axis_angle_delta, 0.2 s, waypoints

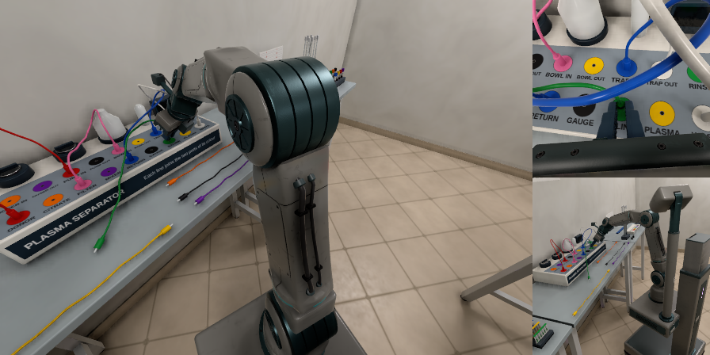R 629 106 111, 53 37 -76, 57 -82 -1, 11. Base. Camera -5 110 451, 64 -35 -69, -49 -87 0

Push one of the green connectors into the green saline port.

position: 0.1 0.0 -1.2; rotation: -0.44 0.89 0.12 0.5; gripper: 0.0
base: 0.0 0.0 0.0
